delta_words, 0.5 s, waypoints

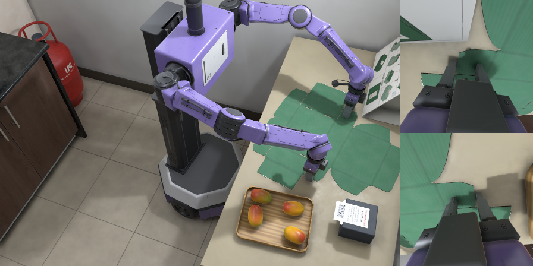R 342 1436 872, 5 100 6, -55 8 -83, 47. L 549 1436 1180, -4 100 -7, -56 -8 -83, 47. Base. Camera 2251, -6 79 60, 100 7 0

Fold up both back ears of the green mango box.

R right 3 down 1 away 4 tipaway 1 close 1 L left 2 down 1 near 4 tipaway 0 close 1 B500500500
